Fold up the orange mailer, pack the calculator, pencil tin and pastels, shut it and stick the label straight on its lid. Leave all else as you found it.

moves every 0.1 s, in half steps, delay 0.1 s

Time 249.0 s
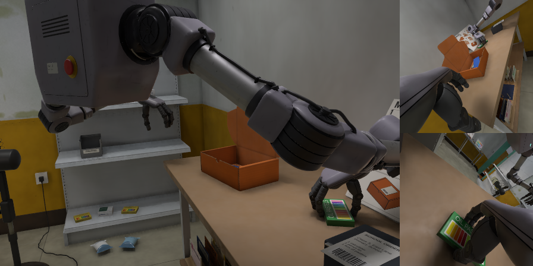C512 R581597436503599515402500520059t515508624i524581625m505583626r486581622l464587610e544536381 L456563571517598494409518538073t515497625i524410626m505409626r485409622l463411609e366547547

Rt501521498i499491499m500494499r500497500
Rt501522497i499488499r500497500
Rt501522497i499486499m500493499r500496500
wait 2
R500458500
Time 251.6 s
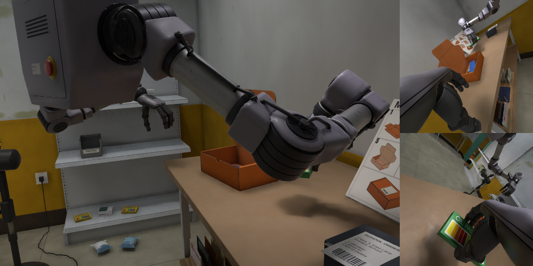C512 R558572443507599513412500547055t515511624i524581625m505581625r486581622l463587610e528539372 L456563561516598492414518547073t515497625i524410626m505409626r485409622l463411609e364547546

B464512462
B480507478
hold
hold
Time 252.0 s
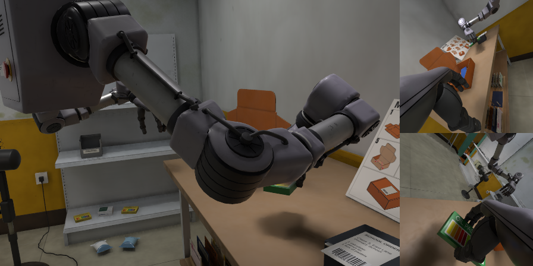C512 R547572429508599513416500553055t515511624i524581625m505581625r486581622l463587610e512539359 L454563554515598491417518554073t515497625i524410626m505409626r485409622l463411609e362547546

hold
hold
hold
hold
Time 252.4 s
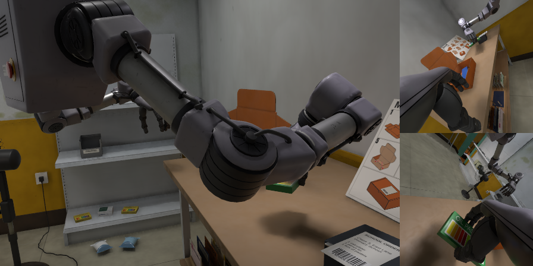C512 R548572430508599513415500553055t515511624i524581625m505581625r486581622l463587610e513539360 L455563555515598491417518553073t515497625i524410626m505409626r485409622l463411609e362547546

hold
hold
R490500544500508500500
R481498588500516500500
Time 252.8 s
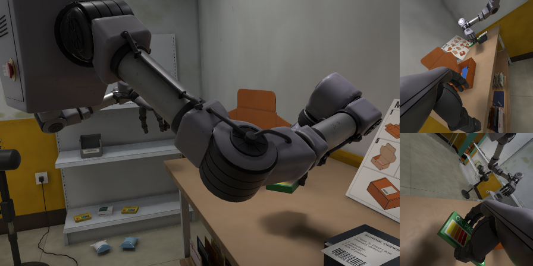C512 R548572432509599512416500555055t515511624i524581625m505581625r486581622l463587610e513541362 L455563554515598491417518553073t515497625i524410626m505409626r485409622l463411609e362547546

R476498613500518500500
R475498611500518500500
R476498606500518500500
R476498606502520499500
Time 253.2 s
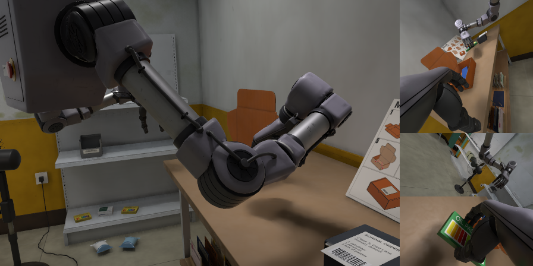C512 R542572455510599511424501566055t515511624i524581626m505581625r486581622l463587610e511553383 L455563554515598491417518553073t515497625i524410626m505409626r485409622l463411609e362547546

R476498608502520499500
R476498608502518499500
R476496608502518499500
R476496608502518499500
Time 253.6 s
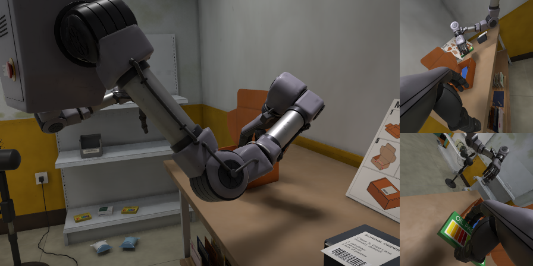C512 R537572478512599510434500575055t515511624i524581626m505581625r486581622l463587610e506559404 L455563555515598491417518553073t515497625i524410626m505409626r485409622l463411609e362547546

R476498606500518500500
R476498606500520500500
R476498606502520499500
R477498604502518499500
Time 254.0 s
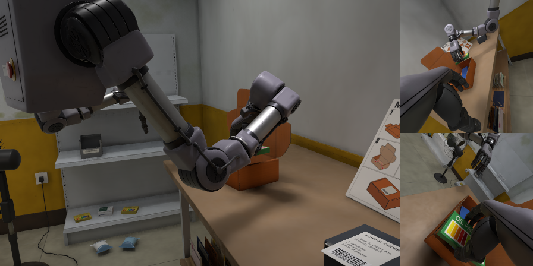C512 R532571501513599508446500584055t515511624i524581626m505581625r486581622l463587610e499561425 L455563555515598491417518553073t515497625i524410626m505409626r485409622l463411609e362547546

R481498588502514499500
R485498566502512499500
R490498544502508499500
R494498529
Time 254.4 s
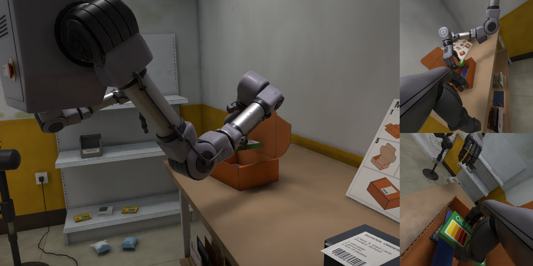C512 R529571516513599507453500588055t515511624i524581626m505581625r486581622l463587610e493558438 L455563555515598491417518553073t515497625i524410626m505409626r485409622l463411609e362547546

R498500515501502498500
hold
hold
hold
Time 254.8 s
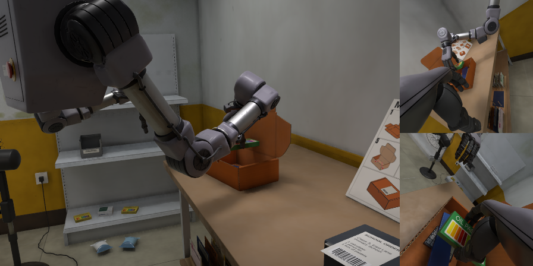C512 R529571518514599507454500589055t515511624i524581626m505581625r486581622l463587610e493558439 L455563555515598491417518553073t515497625i524410626m505409626r485409622l463411609e362547546

hold
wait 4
R501528498
R499558498
R497574497
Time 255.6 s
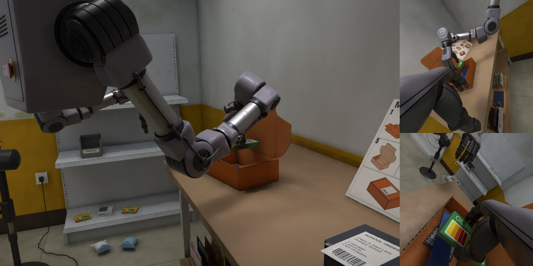C512 R529575518514599507454500589055t515511624i524581626m505581625r486581622l463587610e491560437 L455563555515598491417518553073t515497625i524410626m505409626r485409622l463411609e362547546

R498568499500498500500
R500554500
R502534499
R500520500
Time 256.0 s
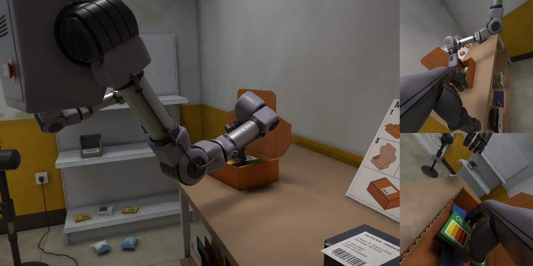C512 R529588518514599507453500588055t515511624i524581626m505581625r486581622l463587610e489562435 L455563555515598491417518553073t515497625i524410626m505409626r485409622l463411609e362547546

R500512500
R500506500
hold
hold
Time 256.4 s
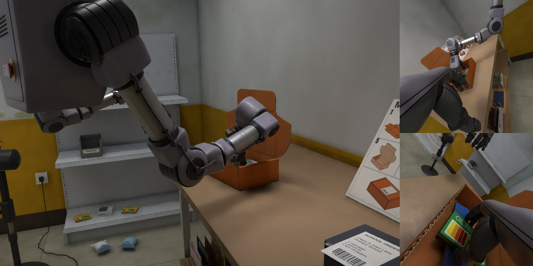C512 R529590517514599508453500588055t515511624i524581625m505581625r486581622l463587610e489562435 L455563555515598491417518553073t515497625i524410626m505409626r485409622l463411609e362547546

R500500500
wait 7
Rt501516498i499491499m500496499r500497500l499500500
Rt500505500i500497500m500499500r500499500
Rt500499500i500501500m500501500r500501500
Rl500501500
Ri500501500m500501500r500501500l500502500
Rt500499500i500501500m500501500r500502500
Rt500497500i500504500m500503500r500504500l499504499
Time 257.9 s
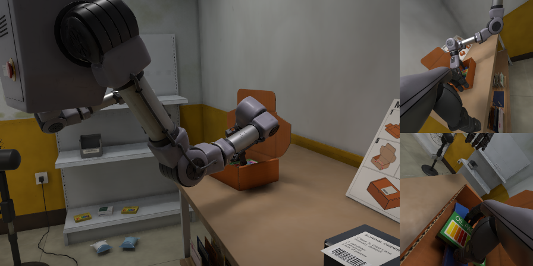C512 R529590517514599507453500588058t515509624i524582625m505583625r486582622l463588609e489562435 L455563555515598491417518553073t515497625i524410626m505409626r485409622l463411609e362547546

Rt500493500i501509500m500507500r499508500l499506498
Rt500495500i501510500m500507500l499505498
Ri501508500
R500490500i500502500l500501500
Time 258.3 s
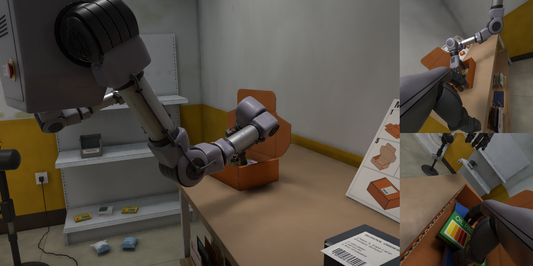C512 R529590517514599507453500588072t515503624i525592626m505590625r485590622l462593607e489562435 L455563555515598491417518553073t515497625i524410626m505409626r485409622l463411609e362547546

R500454500i500498500l500499500
R502420499501500502500t501502500i500499500m500498500r500498500l501497501
R505418495504496507500t501505500i500496500m500495500r500495500l501495502
R507438488506492513500t500505500i500496500m500495500l502493502
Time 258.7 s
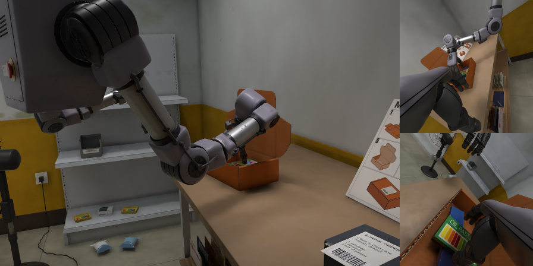C512 R529579517513599508453499588072t515504624i525592626m505589625r485589622l463591608e492560436 L455563555515598491417518553073t515497625i524410626m505409626r485409622l463411609e362547546

R508468483507492517500t500504500i500496500m500496500r500497500
R508488483509492516500i500496500
R506498486508494512500t500503500i500499500r500499500
R504500491505496509500t500509500i500496500m500497500
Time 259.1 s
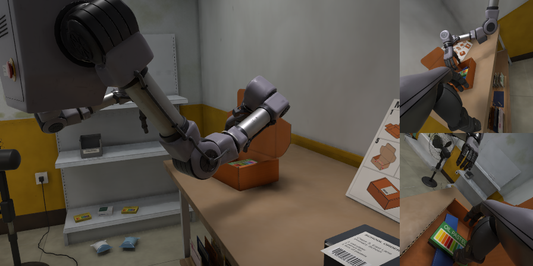C512 R530572515503599514449490585062t515508624i524587626m505585625r486585622l464585610e497558434 L455563555515598491417518553073t515497625i524410626m505409626r485409622l463411609e362547546

Rt500501500i500498500m500500499
R500500500501498502500t500498500m500501500
hold
hold
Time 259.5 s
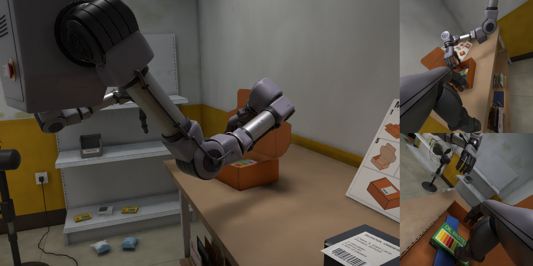C512 R530572514498599516447486584058t515511624i524584626m505584625r486585622l464585610e499558433 L455563555515598491417518553073t515497625i524410626m505409626r485409622l463411609e362547546

B500501498
B499508488
B498521471
B497533454
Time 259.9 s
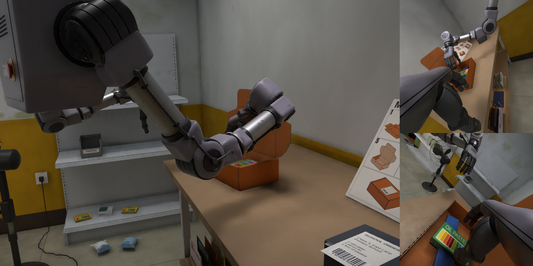C512 R530572513499599516448486585060t515510624i524584626m505585625r486585622l464585610e498558433 L456563555515598491418518554073t515497625i524410626m505409626r485409622l463411609e362547548

B497541442
B497542440
B497539445
B497529459
